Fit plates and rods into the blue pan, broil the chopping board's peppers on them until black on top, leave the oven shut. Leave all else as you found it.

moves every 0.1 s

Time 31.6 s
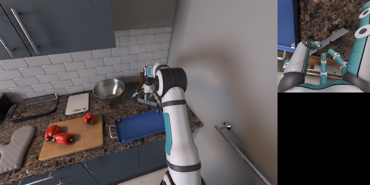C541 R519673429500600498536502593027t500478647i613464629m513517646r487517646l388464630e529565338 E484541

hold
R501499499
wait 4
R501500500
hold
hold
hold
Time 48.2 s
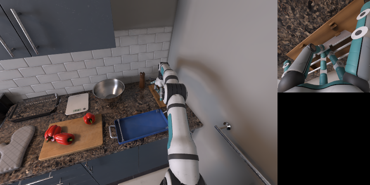C541 R547678457499600505596500529002t500491647i612464630m507507649r494507648l388463630e542595354 E484541

Ri493502506m492491491r509489493l506502505
R500498498t500512493i494502505m493492493r509489492l506502505
R500490499i494502505l506502505
R500480497i494502505l506502505
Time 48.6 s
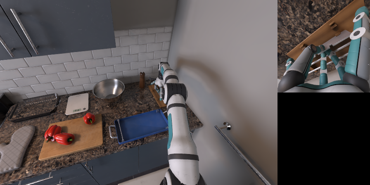C542 R547677457499600504596500529001t500492647i605466636m507507647r494507648l395466636e542594354 E484541

R499471488i494502504l506502504
R499469476i497501502l506502504
R498477465
R498490458i496501502l505502503
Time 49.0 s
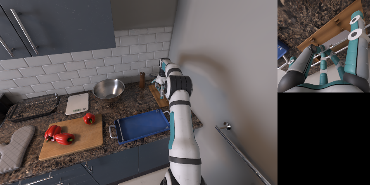C541 R546667448499600505596500529001t500492647i600468640m507507647r495507648l402468641e542577346 E484541

R498497453499500500500
R498498447
R498498441t500511493i496501502r509488491l503501501
R497499438i496501502l503501501
